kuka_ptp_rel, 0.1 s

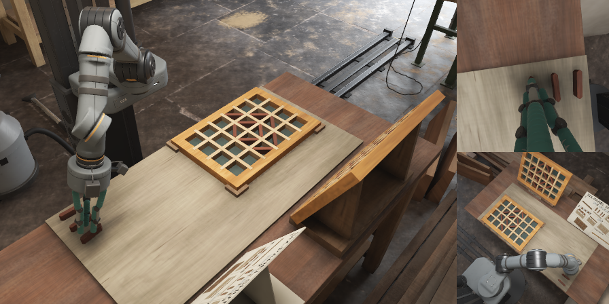R joints -1 51 33 105 -30 33 14, 463 -372 61, 3 -31 -95, -82 -55 15, 21. Torso joints 652. Base. Camera 1186 -592 963, -50 52 -69, 72 70 1

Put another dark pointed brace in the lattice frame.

PTP_REL {A1 -0.08, A2 0.13, A3 0.32, A4 0.02, A5 -0.10, A6 -0.37, A7 0.29}
GRIP(20.5)
